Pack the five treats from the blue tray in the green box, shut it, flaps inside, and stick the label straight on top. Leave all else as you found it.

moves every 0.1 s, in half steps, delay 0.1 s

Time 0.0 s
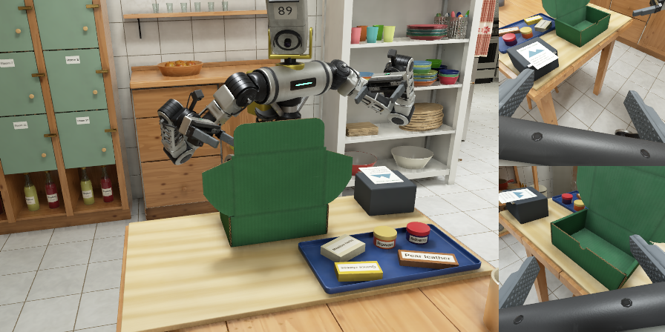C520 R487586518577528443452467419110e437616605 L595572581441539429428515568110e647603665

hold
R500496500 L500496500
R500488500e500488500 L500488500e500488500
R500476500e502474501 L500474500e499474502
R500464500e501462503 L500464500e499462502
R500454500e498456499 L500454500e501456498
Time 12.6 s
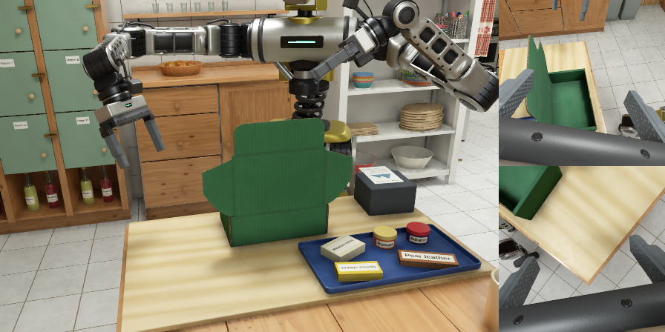C520 R442578475536591481454500411110e418522557 L538539493421560494506518598110e640547508

L550538485499486466500e540430513
L561536481501482467500e540430522
L572534478503478468500e545434531
L581532476505474471500e545442540
Re501494503 L589526478506470474500e545446549
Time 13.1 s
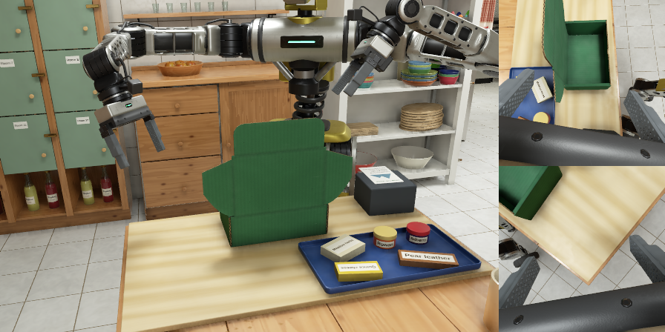C520 R442578475536591482454500411110e418522557 L555549488444581483493516598110e651529515

Re501492498 L592522481508468479500e541456556
L589518487508468484500e537466561
L586518494510468489500e534480562
L579516499510470494500e528492561
L570516504511472496500e522500554
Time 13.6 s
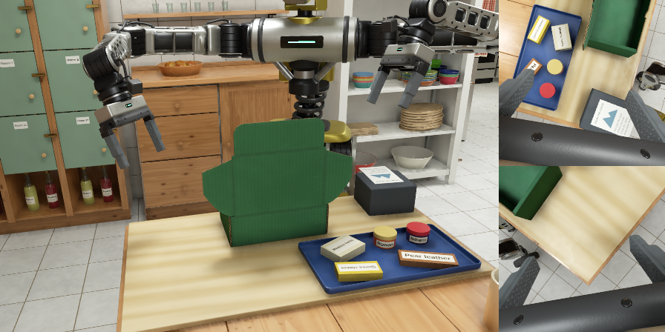C520 R442578475536591481454500411110e418521557 L579554484462589476466511594110e662522531

L558514504512474499500e518504549
L546514507510478503500
L536512509509482504500
L527510509507486504500
L520506505505490503500
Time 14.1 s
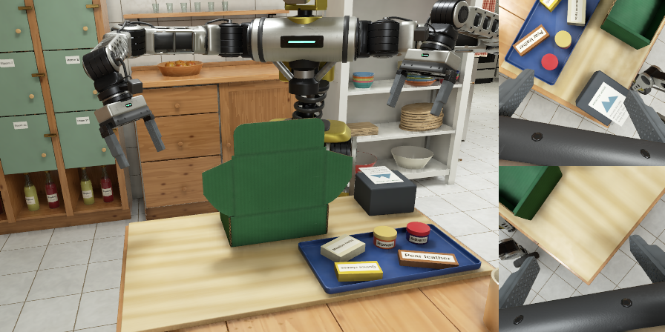C520 R442578475536591481454500411110e418521557 L591557486464590477449502586110e666524543

L512504504504494502500
hold
L500502500
hold
hold
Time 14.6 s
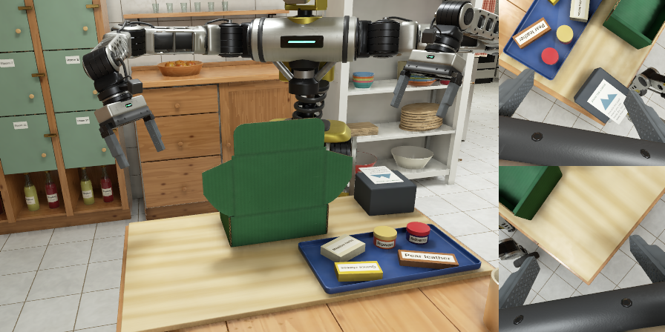C520 R442578475536591481454500411110e418521557 L592558487464591477446500584110e666524544

L499502497500500500460
L498516486500506500460
L496532469500514500461
L493550447500524500500
L491564433501530498500
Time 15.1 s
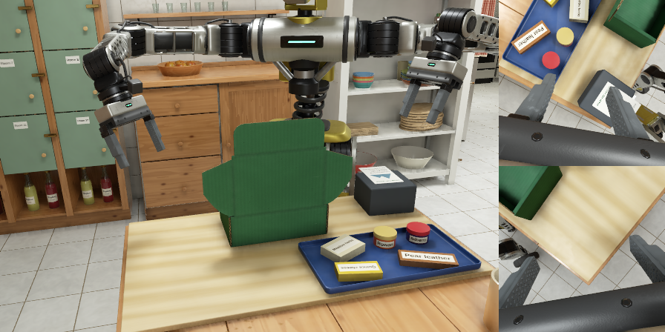C520 R442578475536591481454500411110e418521557 L591564480462591481455500589062e665524539

L491572428501532498500
L491572428498534499500
L491572428498534499500
L492572427498532499500
L492572427498532499500
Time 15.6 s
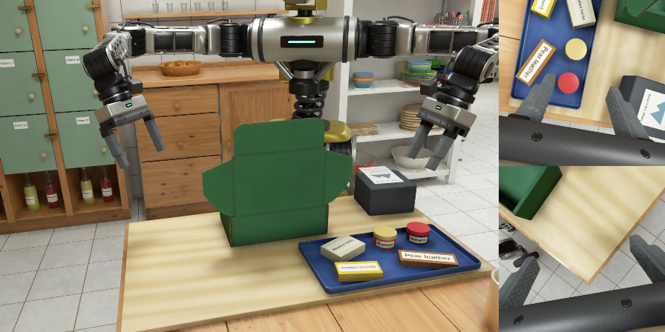C520 R442578475536591481454500411110e418521557 L589584461459591494485500599062e655526520

L492572427498534499500
L492572427500534500500e431524428
L491568428500532500500
L494556441498526499500
L495540457498518499500
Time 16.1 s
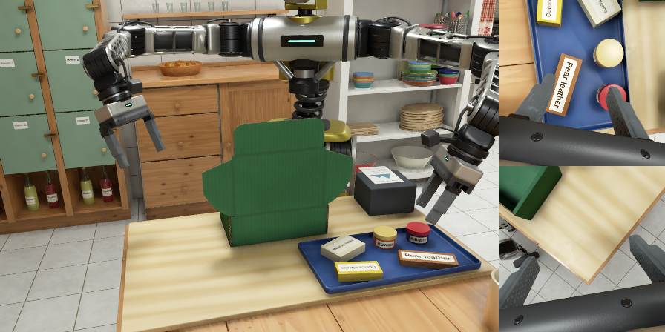C520 R442578475536591481454500411110e418521557 L586602442459591507515499599062e637534503

L497520479498510499500
L499506493
hold
hold
L493522501
L487546503
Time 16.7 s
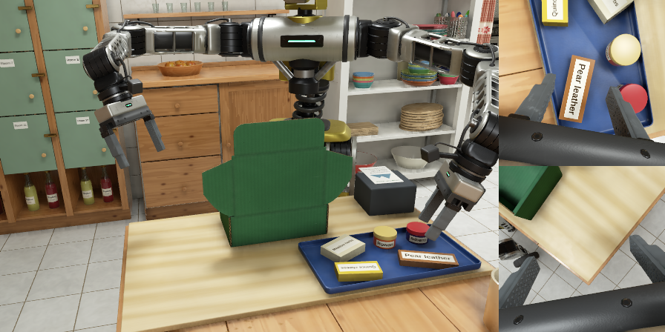C520 R442578475536591481454500411110e418521557 L586605439460591508519500598062e632537500

L485562504
L488564501
L491556500
L497544501
L500524500
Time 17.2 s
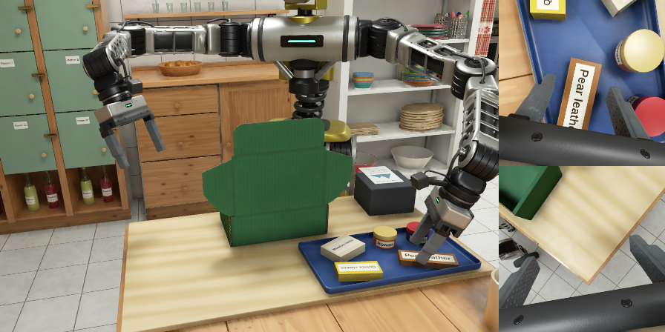C520 R442578475536591482454500411110e418521557 L582621440460591508519500598062e627544499

L500508500
L500500500500502500500
L500500500500502500469
hold
hold
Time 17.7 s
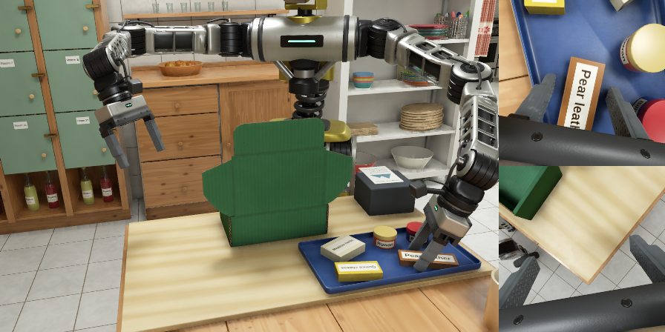C520 R442578475536591481454500411110e418521557 L582623440460591508520500598039e626545499

hold
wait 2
L500476500500500500490
L499448502500498500500
L497424514500492500500
L496416530500486500500
